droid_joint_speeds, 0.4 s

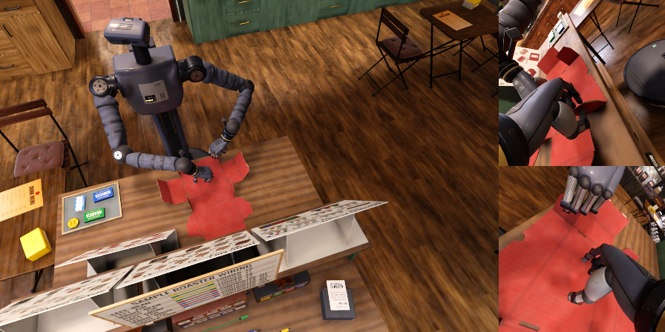R joints 52 3 -70 73 66 -68 -36, 470 122 23, 1 -12 -99, -9 99 -12, 50, tips 15 2 124, 15 92 126, 6 43 74, -10 41 66, -21 39 59. L joints -4 56 -15 121 79 -67 -59, 358 235 47, 10 1 -99, -8 100 0, 6, tips 17 -32 106, 18 -62 108, 6 -44 75, -10 -40 66, -21 -40 59. Torso joints 728. Base. Camera 1353 106 1382, -54 17 -82, 31 95 -1

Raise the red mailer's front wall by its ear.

[-0.05, -0.05, -0.01, -0.14, -0.01, 0.08, -0.08, 0.47, 0.000, 0.000, 0.000, 0.000, 0.000, 0.000, 0.000, 0.000, 0.000, 0.000, 0.000, 0.000, 0.000, 0.000, 0.000, 0.02, -0.01, -0.01, -0.03, 0.02, -0.01, -0.02, 0.94, 0.000, 0.000, 0.000, 0.000, 0.000, 0.000, 0.000, 0.000, 0.000, 0.000, 0.000, 0.000, 0.000, 0.000, 0.000, -0.001, 0.000, 0.000, 0.000]
